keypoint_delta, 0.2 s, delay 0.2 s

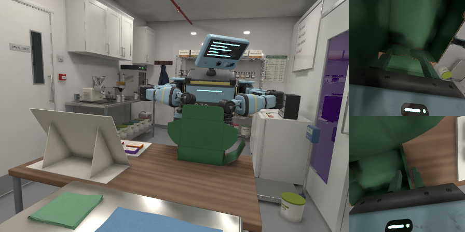R 55 306 1134, -13 97 -19, -96 -8 27, 28. L 273 333 1074, 0 100 -1, 26 1 96, 75. Base. Camera 1280, 1 17 99, 100 -4 0

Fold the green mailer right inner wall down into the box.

R500502499474498508527502493 L500512499503498507501501499 B500500500
